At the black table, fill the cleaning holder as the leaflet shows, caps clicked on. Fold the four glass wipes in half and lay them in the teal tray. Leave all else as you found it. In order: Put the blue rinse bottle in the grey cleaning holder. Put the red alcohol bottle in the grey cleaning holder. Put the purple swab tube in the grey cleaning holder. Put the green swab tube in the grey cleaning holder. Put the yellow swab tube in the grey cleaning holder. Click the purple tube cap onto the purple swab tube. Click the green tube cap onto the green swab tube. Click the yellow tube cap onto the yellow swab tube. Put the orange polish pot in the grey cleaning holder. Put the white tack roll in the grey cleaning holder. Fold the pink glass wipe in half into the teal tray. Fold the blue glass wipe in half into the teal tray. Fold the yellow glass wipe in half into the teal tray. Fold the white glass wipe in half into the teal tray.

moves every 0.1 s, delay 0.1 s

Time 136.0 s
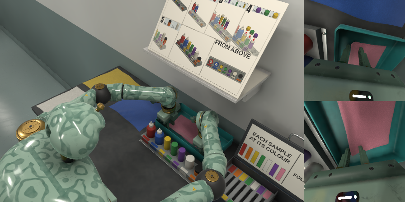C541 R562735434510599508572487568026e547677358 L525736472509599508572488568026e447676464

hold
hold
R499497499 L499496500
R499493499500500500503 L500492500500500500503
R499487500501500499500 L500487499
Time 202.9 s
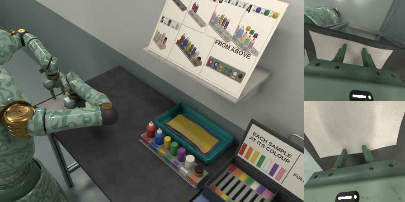C541 R409737491500600500571500571046e458682438 L372737529500600499571501570046e321674581

hold
L500503500
hold
hold
R499502500500500501494 L500503500500500500494
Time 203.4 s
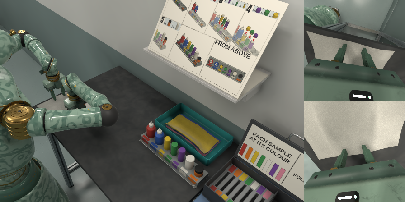C541 R410738491500600500571500570046e458682438 L372738529500600499571500570046e321674581

hold
hold
R500502499499499500500
R500502499499499500494 L500503500499500500494
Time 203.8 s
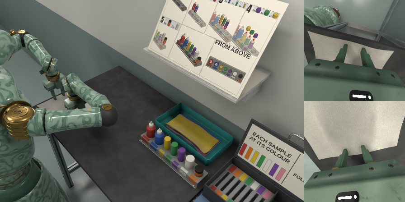C541 R410738491500600500571500571041e458682437 L372738529500600500571500570041e321674581

hold
hold
hold
R499502499500500501494 L499503499500500500494
hold
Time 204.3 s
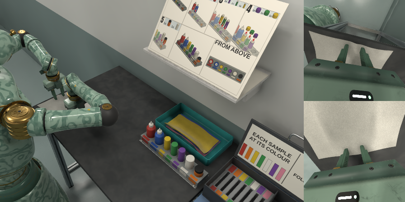C541 R410738491500600500570500571030e458682437 L372738529500600499571500570031e321674581

hold
hold
R499502499499500500495 L499503500500500501494
hold
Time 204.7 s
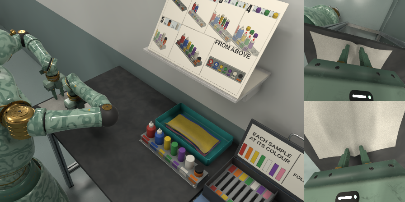C541 R410738491500600500570500571025e458682438 L372738529500600499571500570025e321674581

hold
hold
R499502499499500501494 L500503500499500500495
hold
hold
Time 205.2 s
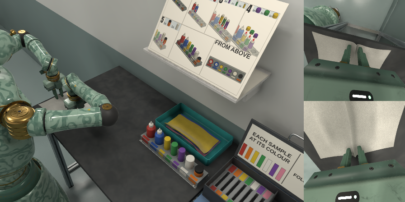C541 R409738491500600500570500571020e458682438 L372738529500600499571501570021e321674581

R500502499500500500500
R499502500500500500495 L499503499500500500494
hold
hold
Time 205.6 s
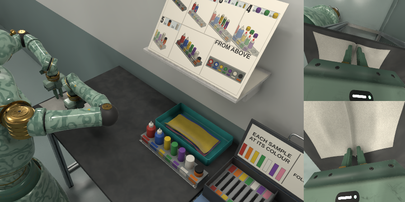C541 R410738491500600500570500571015e458682438 L372738529500600499571500570015e321674581

hold
R499502499500500501494 L499503499500500500495
hold
hold
hold
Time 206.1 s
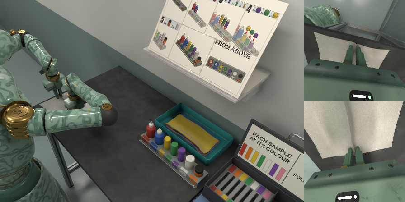C541 R409738491500600500570500571009e458682438 L372738529500600500571500570011e321674581

R500502499499500500497 L499503500499500501496
hold
R500502500500500500504 L500503500500500500503
hold
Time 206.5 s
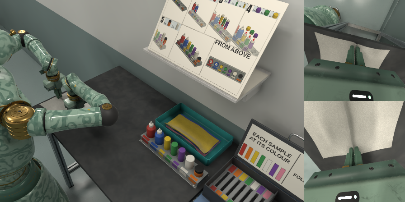C541 R409738491500600500570500571005e458682438 L372738529500600499571501570005e321674581

R500502500500500500495 L499503500500500500495
hold
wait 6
R500499500 L499500500
R500494500 L499495500
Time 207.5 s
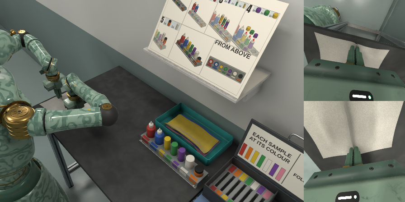C541 R409738491500600500570500571002e458682438 L372737529500600499571500570002e321674581

R500485500 L499486500
R500477499 L499477499
R500472499 L500471499
R500469499 L500468500
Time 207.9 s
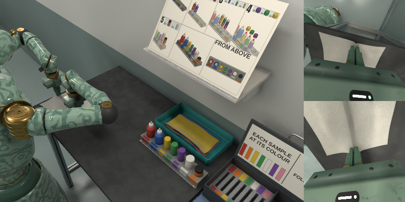C541 R410730491500600500570500571002e458676438 L372730529500600499571500570002e320667581

R499468499 L500468501e497479498
R499467500 L500468500e497480498
R500468500 L500467500e496477497
R500468500 L500467501e496478496
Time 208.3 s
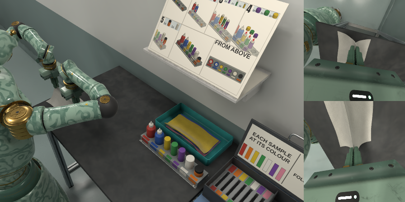C541 R409716491500600500570500571002e458668438 L372716529500600499571501570002e319657580

R502468502 L503468503501500500500
R505470505501500499500 L506471506502500499500
R513478512503500497500 L514478513503500496500
R520486518505500495500 L521487519505500495500
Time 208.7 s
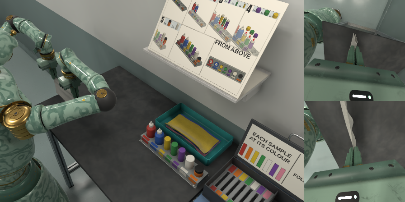C541 R411702493501600502571498571002e457659438 L374702531502600501571498570002e317649578

R524491522506500494500 L525492523506500494500
R525494523506500493500 L525494524507500493500
R524495524506500493500 L525495523507500493500
R525495524507500493500 L525495523507500493500
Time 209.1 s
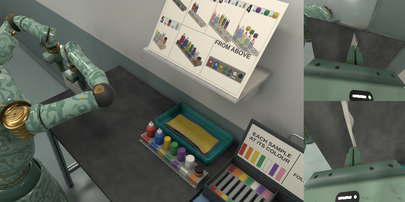C541 R422699503510599510570486570002e456656439 L385699542510599509571486569002e320650577

R526495523507500493500e499500503 L526495524507500493500
R525495523507501493500e499502505 L526495524507500493500
R524496524507501493500 L525496523507500492500
R525496525507500493500 L526496524507500492500
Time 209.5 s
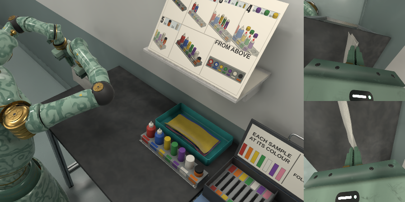C541 R433697514519596519568473568002e455656441 L396697552519596519569473568002e322652577

R526496524508500492500 L526497524507500492500
R526497524508500492500 L526497523507500492500
R525498524508500492500 L526497523508501492500
R525498524508500492500 L526498524508501491500
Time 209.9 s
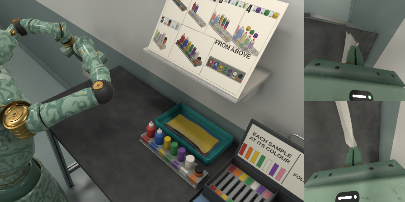C541 R444695525529591529565459564002e454656443 L407695563529591528565459564002e326657577

R526498524508501492500 L526498524508500491500
R525498524508501492500 L526497523508500491500
R525498524508500492500 L526497522508501491500
R525498523508500492500 L526498523508501492500
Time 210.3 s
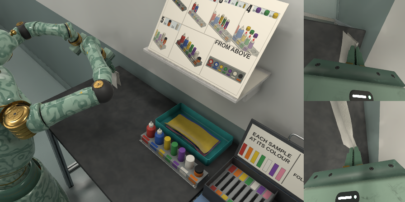C541 R455694536539584538560445558002e454659447 L419695574540584538560445559002e329662577

R522498521508500492500 L524498521507501492500
R518498518507500493500 L520497517506501493500
R513498513505500495500 L513498512504500495500
R508499508503500497500 L508498506503500496500
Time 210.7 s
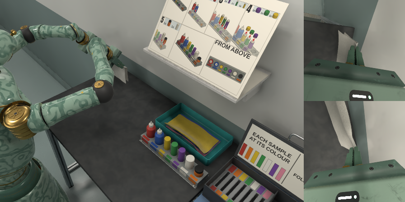C541 R465694544548575546554434553002e453661449 L428694583547576545555435553002e333666576

R503499503 L504499502
hold
hold
hold
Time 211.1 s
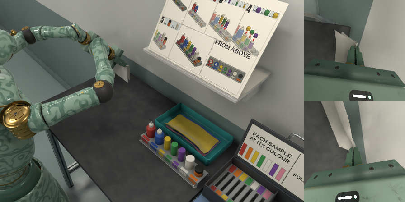C541 R466693546549574547553432551002e453662450 L429694584549574546553433551002e333666576

hold
hold
hold
B500498500
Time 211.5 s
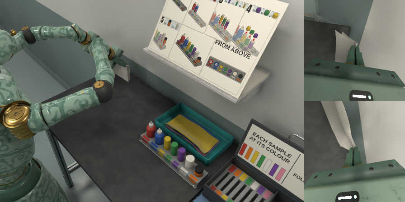C541 R466693546549574547553432551002e453662450 L429694584549574546553432551002e333666576

B500492500
B500485500
B500478500
B500471500
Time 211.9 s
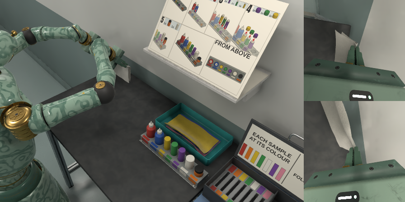C541 R468693543549574547553432552002e456662447 L432694582549574546553433552002e335666573

B500465500
B501458500
B501453499
B500448500
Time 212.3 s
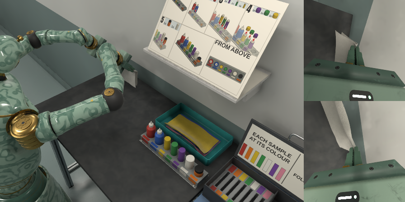C541 R481693530549574547553432551002e470662432 L445694569549574546553432551002e350666558

B500444500
B500439500
B500436500
B501434500
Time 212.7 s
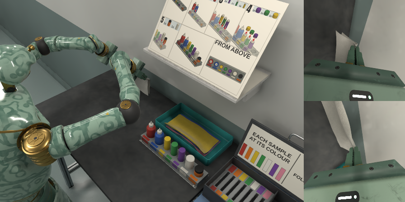C541 R497693514549574547553432551002e484662418 L460694553549574546553432551002e363666545

B501431499
B500431499
B500431500
B501431500
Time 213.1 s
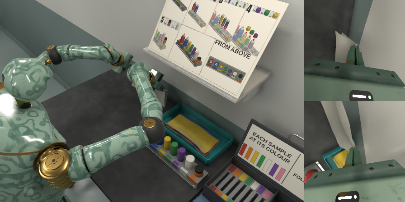C541 R521693490549574547553432551002e510662391 L484694528549574546553433551002e390666517

B501433500
B500435500
B500438500
B500440500
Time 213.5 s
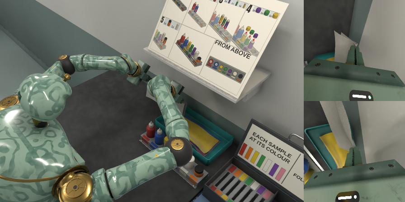C541 R539694471549574547553432551002e525662375 L502694510549574546553433551002e405666501

B500445499
B501450499
B501455500
B500461500
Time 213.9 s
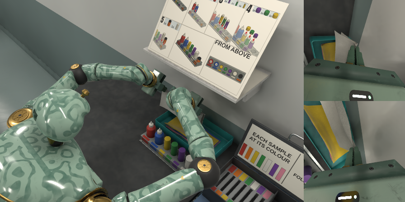C541 R558693451549574547553432551002e546662354 L521694490549574546553432551002e426666480

B500467500
B500474500
B500481500
B500489500
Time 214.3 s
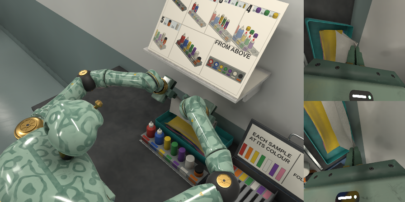C541 R567693441549574547553432551002e554662345 L531694480549574546553433551002e434666472

hold
hold
hold
hold
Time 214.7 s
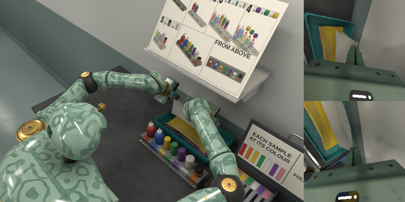C541 R568693440549574547553432551002e555662344 L532694479549574546553432551002e435666471

L500499499
hold
hold
R501499501 L501499501
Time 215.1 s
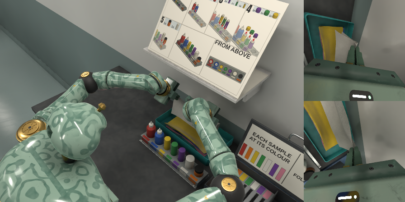C541 R568693440549574547553432551002e555662344 L532694479549574546553433551002e435666471

R503499503 L503499503
R506500506 L506500505
R508500508500500500500 L508500508500500500500
R511500510500500501500 L510500511
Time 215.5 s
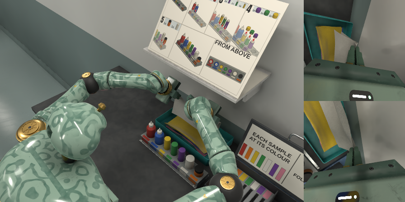C541 R571694443549574546553433552002e554662347 L534694482549574546553433552002e437667470

R512501512 L512499511499500501500
R512501512499499500500 L513500512
R513501512499499501500 L513501512500499500500
R512504511499500501500 L512504511499499501500
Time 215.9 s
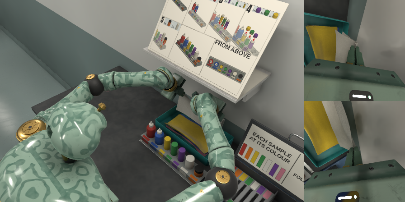C541 R576694448547575546554434553002e552663351 L539695487548576545554435553002e441667468

R510507510499500501500 L511507510498500502500
R509511509498500502500 L509511509498500502500
R507514507497500503500 L506514506498500503500
R504516504497500504500 L504515504497500504500
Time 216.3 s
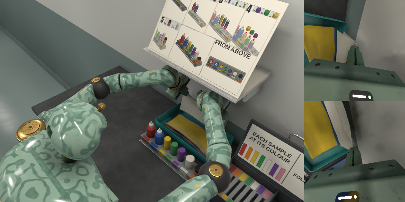C541 R581700453544579542556439556002e548665358 L544700491544579542557439556002e448669463

R501516501496500504500 L501515500496500504500
R496514496496500504500 L495514495496500504500
R490512491496500504500 L489513491496500504500
R488511488496500504500 L487511489496500504500
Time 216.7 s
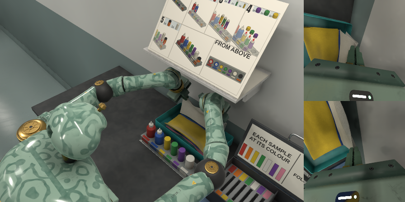C541 R580706452540584538560445559002e546667360 L543706490540584537560446559002e450671461

R487511488496500504500 L488511487496500504500
R488511488496500505500 L488512488496500505500
R488512488495500506500 L488513489495500506500
R488512489495500506500 L488513489495500506500
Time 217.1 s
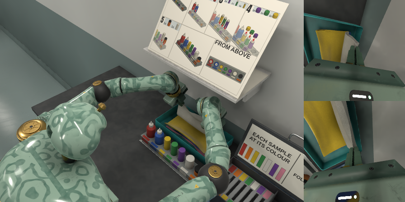C541 R575711447534588533563453562002e548668357 L538712485534588532563453562002e447673464

R488513489495500505500 L488513489495500505500
R488513489494500505500 L488513490495500505500
R488513489494500506500 L488513490494500506500
R489513489495500506500 L489514489494500506500
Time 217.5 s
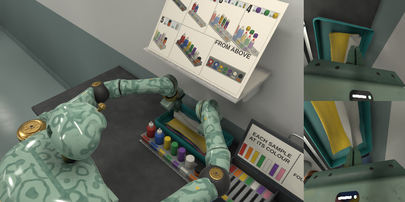C541 R569718442526594524567465566002e549670356 L532719480526594524567465565002e446676465

R490514489495500506500 L490514489495500506500
R489513490494500506500 L490513490495500506500
R489513490494500506500 L489513490494500506500
R490514491495500505500 L489514491495500506500e500501500
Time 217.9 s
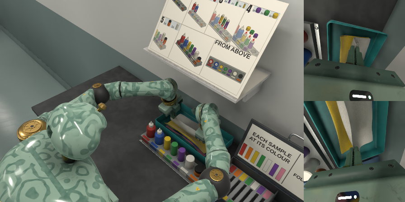C541 R565723438518597518569475568002e550671356 L529724476519597517569475567002e446677465

R491514491495500505500 L491514491495500506500
R491512492495500505500 L492511492495500505500
R493509494496500505500 L493510494496500504500
R495506495497500504500 L495507496497500503500
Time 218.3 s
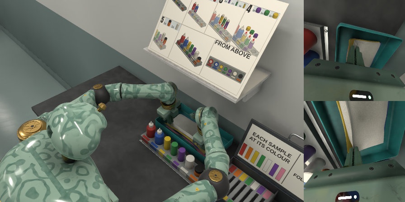C541 R561730434510599510571486569002e549674357 L525730472510599509571486569002e446679465

R497504496498500502500 L497504497498500502500
R498502498
L499500499
hold
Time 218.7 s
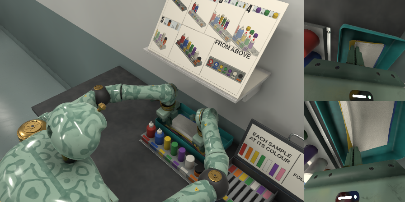C541 R561731433508599508571489569002e549674357 L524732471509599507571489569002e446679464

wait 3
R500499499
hold
R500499499
hold
hold
R500499499500500500510 L499499500500500500510
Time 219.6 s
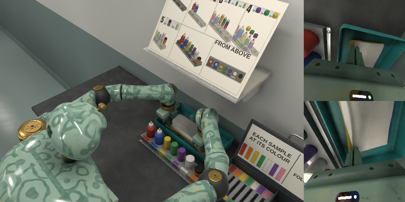C541 R561731433508599508571488569002e549674357 L524732471509599507571489569002e446679464

R500499499500500500508 L499499500500500500508
hold
R499499500
hold
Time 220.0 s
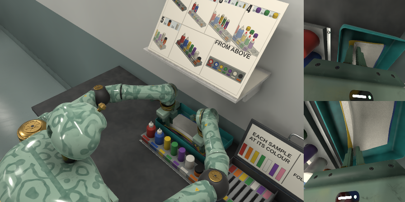C541 R561731433508599508571489569010e549674357 L524732471509599507571489569010e446679464

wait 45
R500499500500500500510 L500500499500500500510
hold
hold
R499500499 L499499500
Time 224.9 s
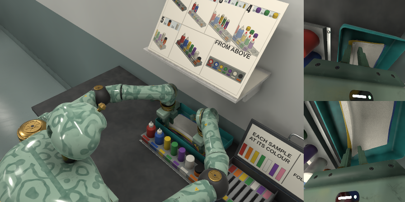C541 R561731433508599508571489569020e549674357 L524732471509599507571489569020e446680464

R499499499500500500506 L499499500500500500506
hold
hold
hold
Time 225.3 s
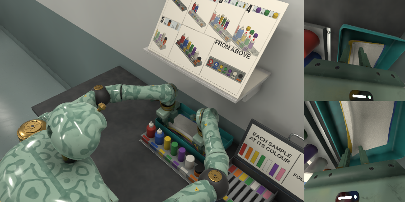C541 R561731433508599508571489569026e549674357 L524732471509599507571489569026e446680464

R500497500 L500496499
R500493500 L500493500
R500488500501500499503 L500487500501500499503
R500483500501500498511 L500482500501500499511
R500480500503500497500 L500481500503500497500
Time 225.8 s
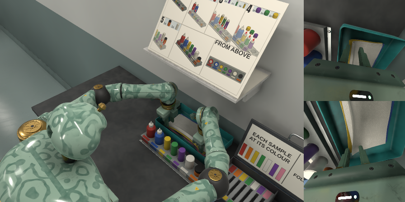C541 R561728433509599509571487569037e549672356 L524728472509599508571488569037e446677465

R500480500504500496506 L500481500504500495506
R501483500504500495500 L500483500504500495500
R501487501504500496503 L500487501504500496503
R500491501503500497500e502501496 L501491500503500497500
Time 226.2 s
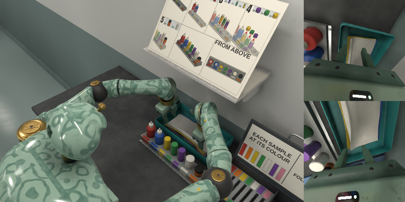C541 R561720433515598514570479568046e551668353 L524720472516598514570479568046e443674467

R500494500502500498500 L501494500
hold
hold
hold
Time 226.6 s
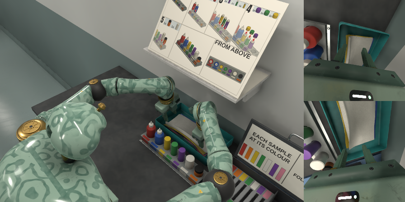C541 R562718434517597517569476568046e552669352 L525719472517597516570477568046e443673467

hold
R499497499501500499500 L499496499501500499500
R499493499502500498500 L499493499502500498500
R498487498503500496500 L498488499504500496500
R498482498505500495500 L497483498505500495500
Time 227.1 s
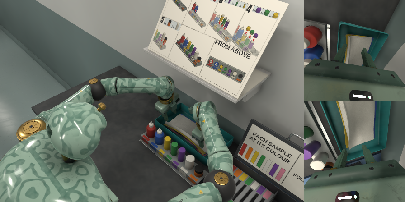C541 R562717434519597518569474568046e552668351 L525717472519597517569475567046e442673467

R497477497506500494500 L496478496506500494500
R495475495506500493503 L494474495506500493503
R490473490506500493500 L489473491506500493500
R484473486505500494500 L484473486505500494500
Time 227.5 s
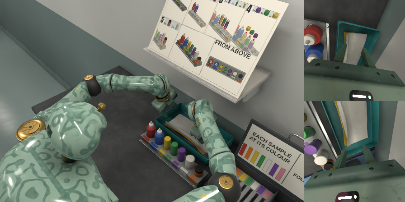C541 R560706432528592527566461564049e555663345 L522707470529592527566461564049e435667471

R481476481504500496500 L481478482504500496500
R478482478502500498503 L478483479502500498503
R476489477499500500500 L475489476499500501500
R474494476498500502500 L473494475498500503500
